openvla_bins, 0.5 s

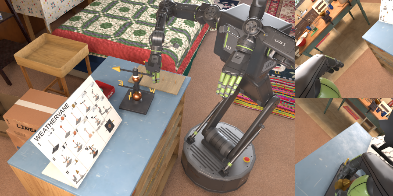R 51 -102 1441, 2 74 67, -21 66 -72, 17, tips 15 30 124, 24 60 125, 6 63 125, -10 43 56, -22 42 51. L 304 -54 1023, 1 72 69, 59 -56 58, 96, tips 15 12 123, 21 -106 124, 4 -106 125, -13 -107 122, -28 -104 102. Base. Camera 1059, -1 -72 -69

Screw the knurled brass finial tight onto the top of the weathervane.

69 63 76 127 128 128 7 128 128 128 128 128 128 128 128 128 128 128 128 128 128 128 128 128 128 128 128 128 255 128 128 128 128 128 128 128 128 128 128 128 128 128 128 128 128 128 128
